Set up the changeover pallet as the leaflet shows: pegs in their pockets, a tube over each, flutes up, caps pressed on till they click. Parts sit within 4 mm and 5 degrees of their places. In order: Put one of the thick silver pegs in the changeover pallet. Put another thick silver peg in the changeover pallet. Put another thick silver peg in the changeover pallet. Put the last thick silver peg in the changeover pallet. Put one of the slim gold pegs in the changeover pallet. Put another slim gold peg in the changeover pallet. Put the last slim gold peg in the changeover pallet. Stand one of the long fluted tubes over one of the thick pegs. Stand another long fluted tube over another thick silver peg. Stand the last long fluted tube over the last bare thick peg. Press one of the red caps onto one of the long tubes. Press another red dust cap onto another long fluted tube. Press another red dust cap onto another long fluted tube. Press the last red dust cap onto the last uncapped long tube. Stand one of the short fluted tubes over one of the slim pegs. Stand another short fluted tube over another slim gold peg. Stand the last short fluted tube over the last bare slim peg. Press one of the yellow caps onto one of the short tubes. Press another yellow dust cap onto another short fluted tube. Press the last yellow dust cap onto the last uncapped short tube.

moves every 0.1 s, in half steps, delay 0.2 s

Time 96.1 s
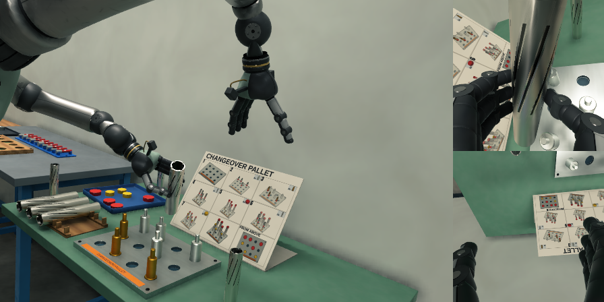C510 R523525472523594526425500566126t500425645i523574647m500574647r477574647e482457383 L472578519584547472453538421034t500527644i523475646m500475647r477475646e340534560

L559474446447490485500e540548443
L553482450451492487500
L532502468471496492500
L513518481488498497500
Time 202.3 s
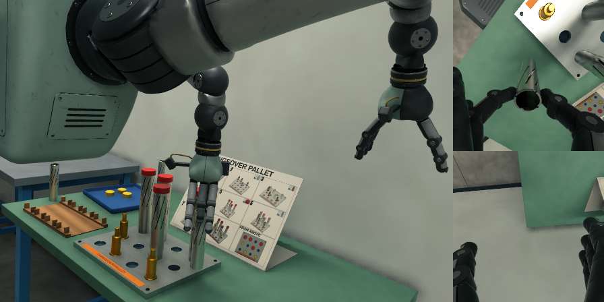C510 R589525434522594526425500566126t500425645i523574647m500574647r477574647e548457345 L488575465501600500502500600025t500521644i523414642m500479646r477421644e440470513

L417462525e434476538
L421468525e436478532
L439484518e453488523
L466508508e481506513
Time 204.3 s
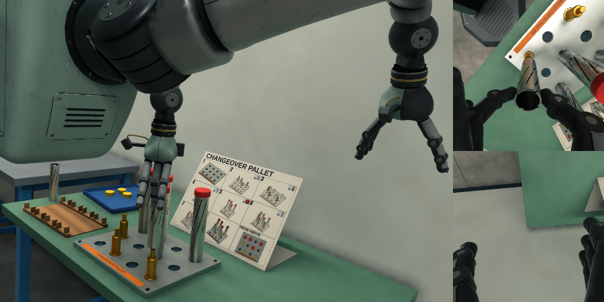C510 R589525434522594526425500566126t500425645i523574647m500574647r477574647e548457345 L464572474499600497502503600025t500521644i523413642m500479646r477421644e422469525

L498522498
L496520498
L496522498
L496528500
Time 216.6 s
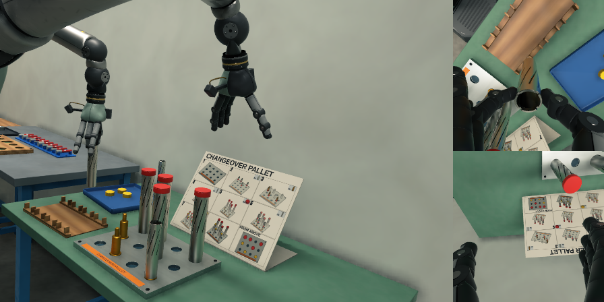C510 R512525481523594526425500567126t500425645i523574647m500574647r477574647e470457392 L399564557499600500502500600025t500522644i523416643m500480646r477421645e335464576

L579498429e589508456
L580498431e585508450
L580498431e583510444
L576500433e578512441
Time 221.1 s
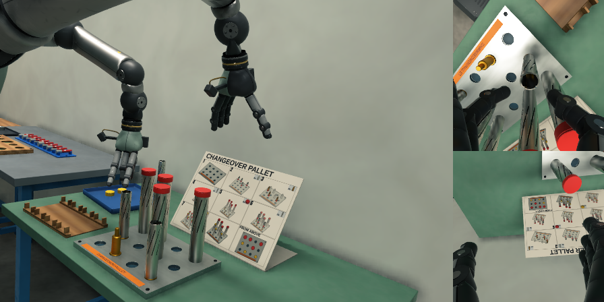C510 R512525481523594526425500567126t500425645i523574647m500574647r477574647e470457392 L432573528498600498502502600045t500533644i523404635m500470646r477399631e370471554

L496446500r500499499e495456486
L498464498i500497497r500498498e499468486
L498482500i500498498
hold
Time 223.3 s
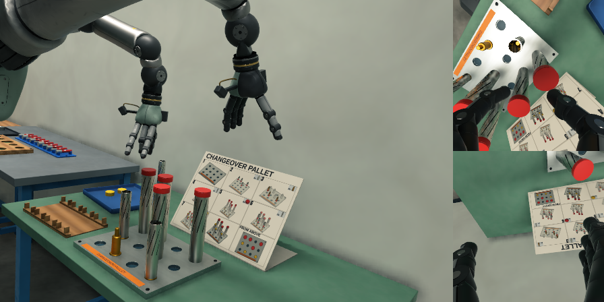C510 R522526482525594523434500575126t500425645i523574647m500574647r477574647e471457400 L448558538498600498513502599045t500532644i523398629m500470646r477399631e390461572

B539518467
B532515473
B523511481
B513506489
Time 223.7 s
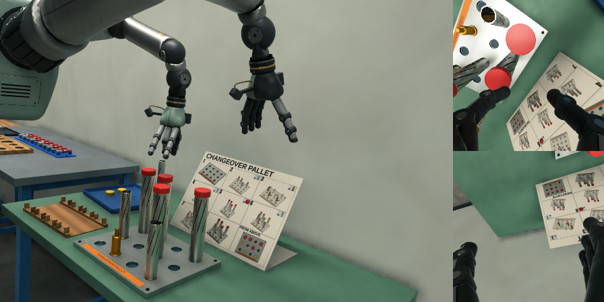C510 R531525481528594520442500581126t500425645i523574647m500574647r477574647e471458404 L464558545497600499524502597045t500532644i523398629m500470646r477399631e408461584

hold
hold
hold
hold
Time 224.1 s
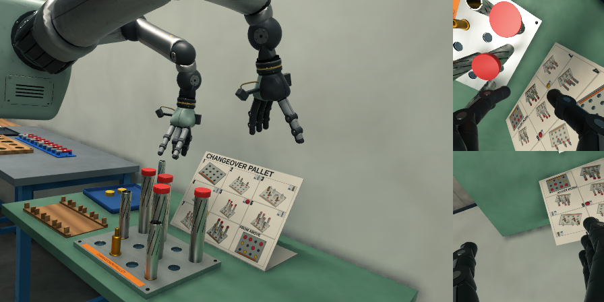C510 R534525481528594519444500583126t500425645i523574647m500574647r477574647e471458404 L468558547497600499527502596045t500532644i523398629m500470646r477399631e412460587

hold
hold
hold
hold
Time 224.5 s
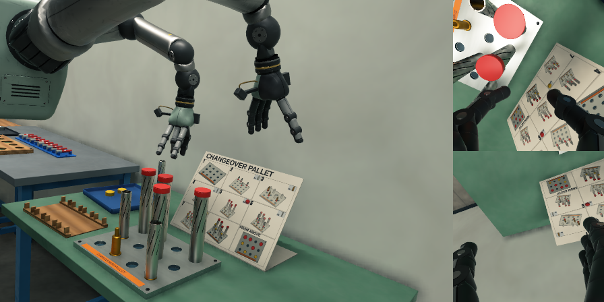C510 R533525481528594519444500583126t500425645i523574647m500574647r477574647e471457405 L468558546498600499527502596045t500532644i523398629m500470646r477399631e412461587

hold
hold
L491502519
L487506543
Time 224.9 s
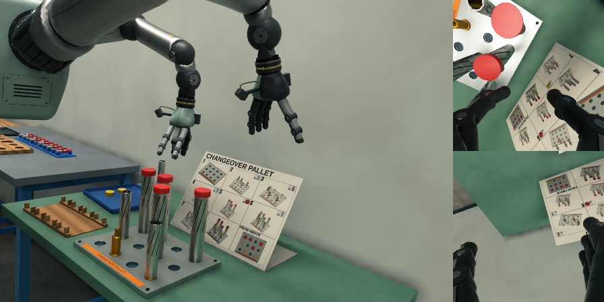C510 R533525481528594520444500583126t500425645i523574647m500574647r477574647e471457405 L468558546498600499527502596045t500532644i523398629m500470646r477399631e412461587

L482510567500498500500
L477512584
L472514594
L470514596500498498500
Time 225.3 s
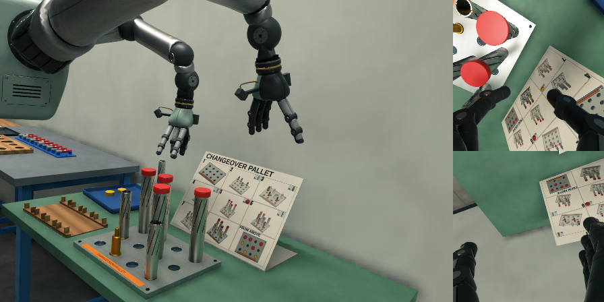C510 R534525481528594519444500583126t500425645i523574647m500574647r477574647e471457405 L466560557498600499526502597045t500532644i523398629m500470646r477399631e407461596

L472514596e461502547
L472514596502498500500m500499500
L474514600
L473514602500498500500
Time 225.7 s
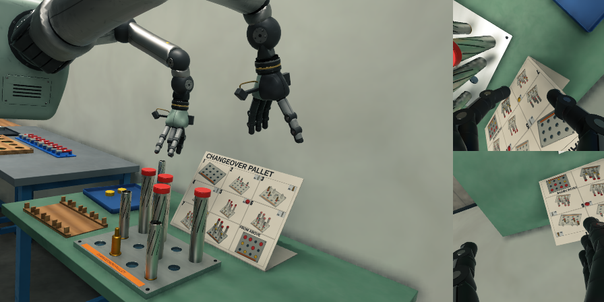C510 R533525481528594519444500583126t500425645i523574647m500574647r477574647e471458405 L460564578498600499525502597045t500532644i523398629m500470646r477399631e398462607

L472514600500498500500
L470516600502498500500
L472516598502498500500e472508524
L472514596e472518526
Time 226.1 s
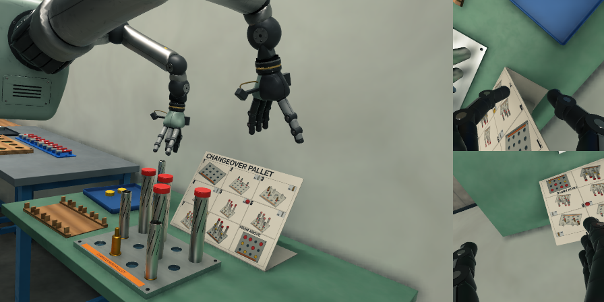C510 R534525481528594520444500583126t500425645i523574647m500574647r477574647e471458405 L455567600499600499524501597046t500532644i523398629m500469646r477399631e389464616

L472512598502498498500e472528528
L472516598t500501500
L472516600500498500500e481530519
L472514596500498500500e485534517
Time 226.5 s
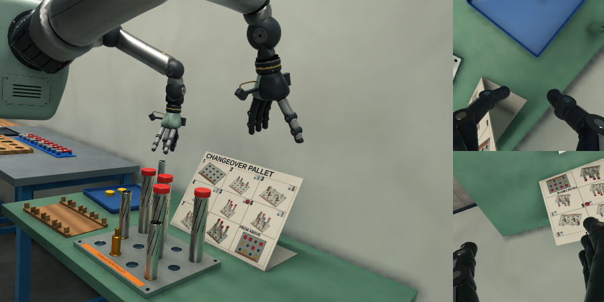C510 R534525481528594520444500583126t500425645i523574647m500574647r477574647e471458405 L450571622499600500523501597046t500532644i523398629m500469646r477399631e381468622

L472514596e491526511
L472514596502498500500e498528506
L474512596e504534504
L474516594502498498500
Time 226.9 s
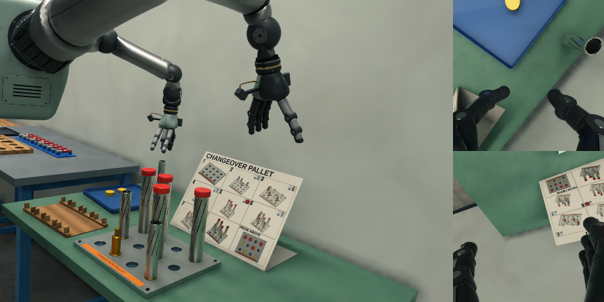C510 R533525481528594519444500583126t500425645i523574647m500574647r477574647e471458405 L444574644499600499521501598047t500533644i523398629m500469646r477399631e378475625

L476522588
L479528574e529548488
L487534545e529550490
L491534517
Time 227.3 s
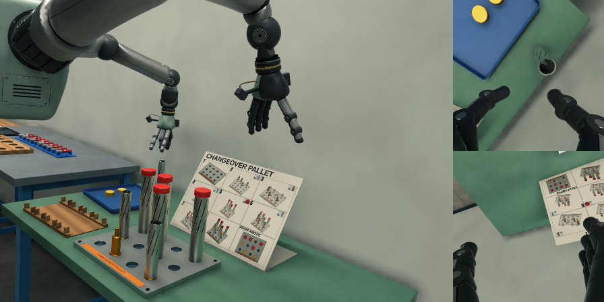C510 R533525481528594519444500583126t500425645i523574647m500574647r477574647e471457405 L440579664500600499520500598047t500533644i523398629m500469646r477399631e381483625

L496518500
L498502498
hold
hold
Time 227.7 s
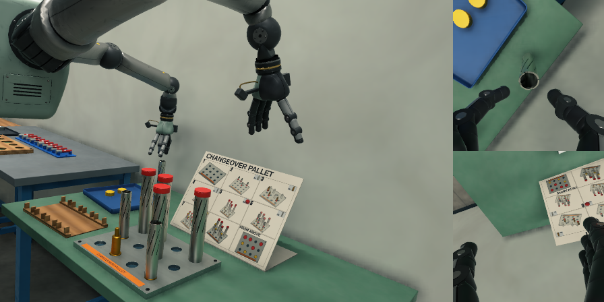C510 R533525481528594519444500583126t500425645i523574647m500574647r477574647e471457405 L439585668500600500520500598047t500533644i523398629m500469646r477399631e383487624

hold
hold
hold
L498498496
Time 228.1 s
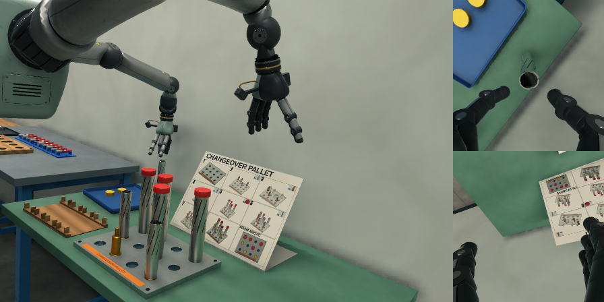C510 R533525481528594519444500583126t500425645i523574647m500574647r477574647e471457405 L439585668500600500520500598047t500533644i523398629m500469646r477399631e383487624

hold
hold
hold
L494514498500498500500
L492528501
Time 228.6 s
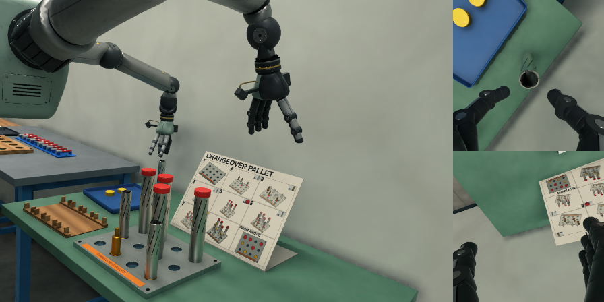C510 R533525481528594519444500583126t500425645i523574647m500574647r477574647e471457405 L439585668500600500520500598047t500533644i523398629m500469646r477399631e383487624

L492538501
L494538500500500502500
L494534498
L496524496t500499500m500501500r500498498
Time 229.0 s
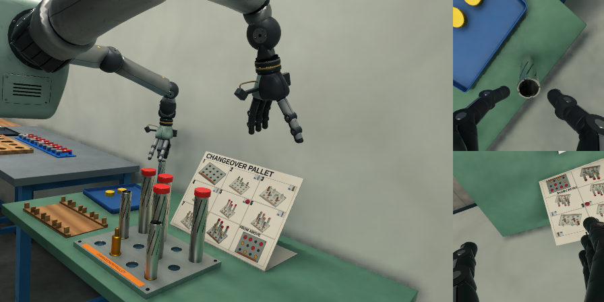C510 R533525481528594519444500583126t500425645i523574647m500574647r477574647e471457405 L438593669499600500519500598047t500533644i523398629m500469646r477399631e385492623

L496514496t500496500m500505500
L496506498t500492500m500508500
Lt500489500m500511500
Lt500489500m500511500
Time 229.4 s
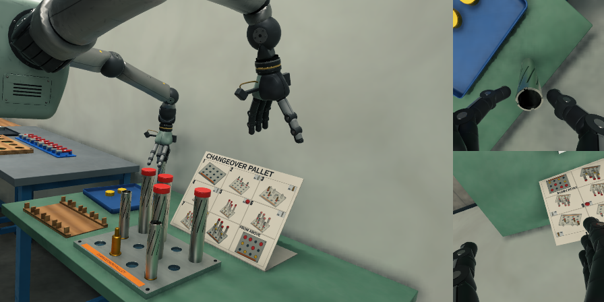C510 R533525481528594519444500583126t500425645i523574647m500574647r477574647e471457405 L438596668499600500519500598040t500530644i523398629m500473646r477400631e386495622

Lt500494500m500505500
Lt500497499m500508497r500498498
Lt500486495i500505504m500525489r500501500
Lt500475489i500506505m500539479r500503503
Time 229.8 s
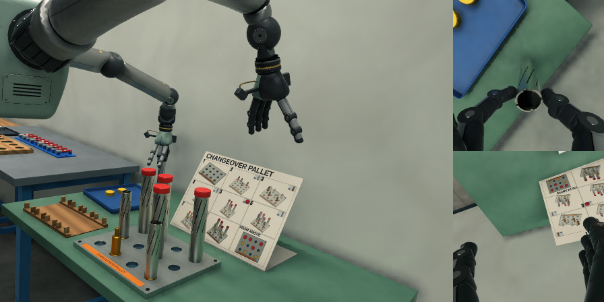C510 R533525481528594519444500583126t500425645i523574647m500574647r477574647e471457405 L438596669499600500519500598028t500524645i523398629m500478647r477400632e386495622

L498494496t500471486i500506505m500541475r500505504
L496478494t500470486i500506505m500541476r500505504
L495458492i500506505r500505504e490482507
L492442476i500507505r500505503
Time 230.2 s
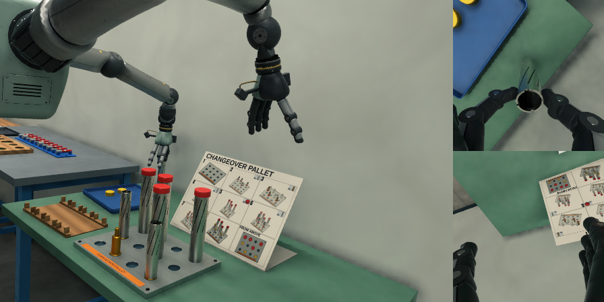C510 R534525481528594519444500583126t500425645i523574647m500574647r477574647e471457405 L438595668499600500519500598025t500523644i523404635m500481646r477406636e385494622

L489436457i500507504
L488434445i500506504r500503502
L490444441i500507504r500506503
L493460452i500507504
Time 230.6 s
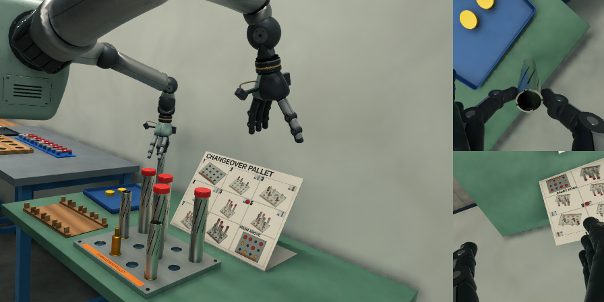C510 R533525481528594519444500583126t500425645i523574647m500574647r477574647e471458405 L437582660500600501519499598025t500523644i523412640m500481646r477411639e375485628

L494476468i500504502
L497488484498500500500i500503501r500505502
Li500503501r500505502
hold
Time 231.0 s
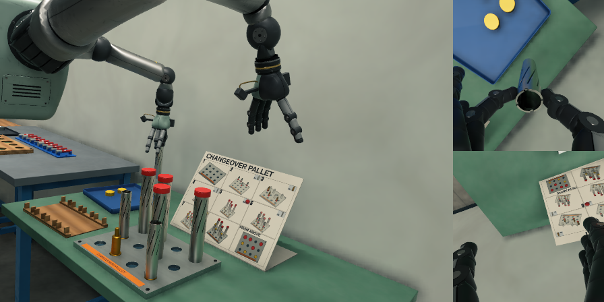C510 R533525481528594519444500583126t500425645i523574647m500574647r477574647e471457405 L436576653499600500519500598025t500523644i523418644m500481646r477417643e371481630

Li500503501r500503502
B500499500
B498492500
B495478500
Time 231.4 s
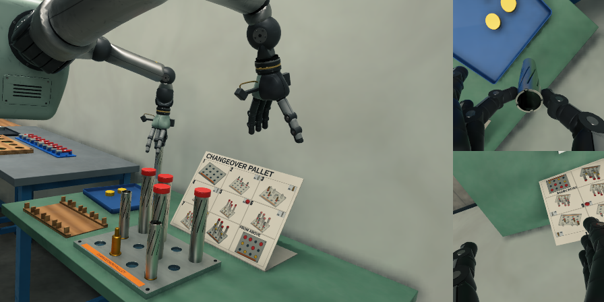C510 R533525481528594519444500583126t500425645i523574647m500574647r477574647e471458405 L436577653499600500519500598025t500523644i523422645m500481646r477422645e371481629

B492463500
B489453500
B488449499
B489451499
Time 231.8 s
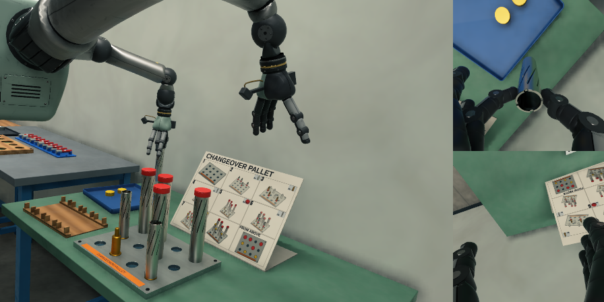C510 R538525468529594519444500583126t500425645i523574647m500574647r477574647e476458391 L441577640500600499519501598025t500523644i523422645m500481646r477422646e376481616

B490458500
L493504511 B493471501
B497486500
hold
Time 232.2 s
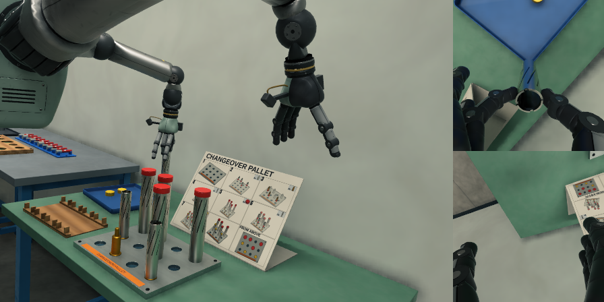C510 R546526447528594520444499583126t500425645i523574647m500574647r477574647e483457373 L449576620499600501520500598025t500523644i523422645m500481646r477422646e383481598

hold
hold
hold
hold
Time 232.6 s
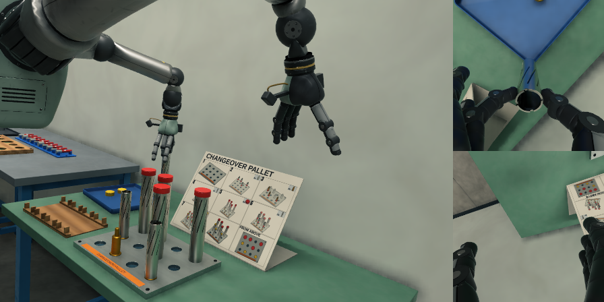C510 R545525450529594519444500583126t500425645i523574647m500574647r477574647e484457373 L448577622499600499519501598025t500523644i523422645m500481646r477422646e383481597

hold
hold
hold
hold
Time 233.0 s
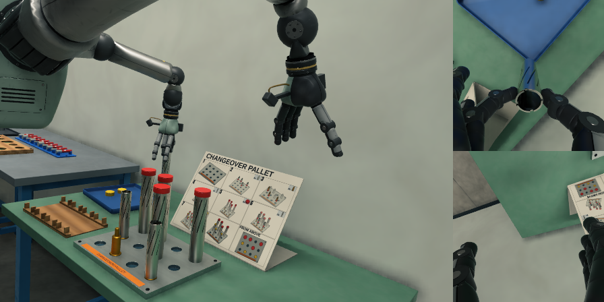C510 R546525448528594520444499583126t500425645i523574647m500574647r477574647e483458372 L449576620499600500520500598025t500523644i523422645m500481646r477422646e383481597

L489488485
L483476461
L476464439e470468506
L467456424e462462506
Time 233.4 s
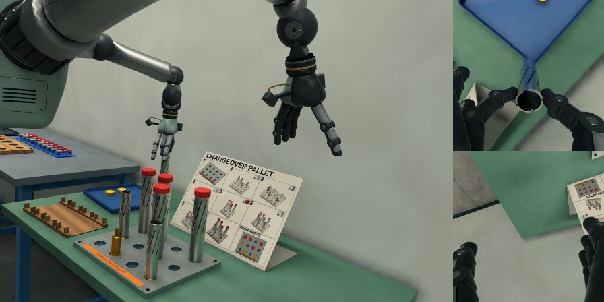C510 R546525449528594519444500583126t500425645i523574647m500574647r477574647e484458373 L447575617499600500520500598025t500523644i523422645m500481646r477422646e380480598

L462452416e464454502
L462454414e468460500
L464452412e474462498
L464452410e480458493
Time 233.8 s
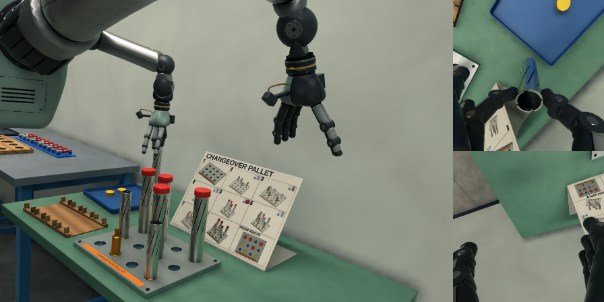C510 R546525448528594519444500583126t500425645i523574647m500574647r477574647e483458372 L440565599500600501520499598025t500523644i523422645m500481646r477422646e371470599

L464452408e483458491
L466456408e489456489
L474460406e503458486
L479464399498500500500e515468485
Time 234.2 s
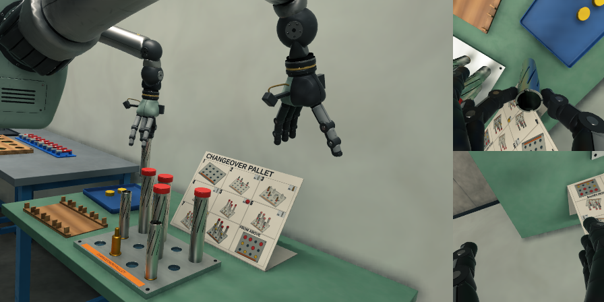C510 R546525448528594519444500583126t500425645i523574647m500574647r477574647e484458373 L432556580500600501520499598025t500523644i523422645m500481646r477422646e366461598

L485472397e527476484
L493478396e542464475
L499486396e556458466
L503492394e564466464
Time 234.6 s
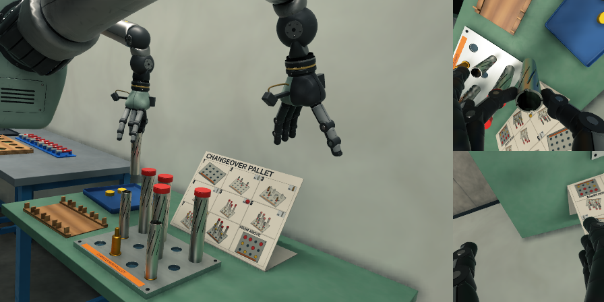C510 R546525448528594519444500583126t500425645i523574647m500574647r477574647e484458373 L429550557499600501520500598025t500523644i523422645m500481646r477422646e371453594

L507496395e572480463
L509498393e579486457
L509498393e579488453
L507498393498500498500e577490445
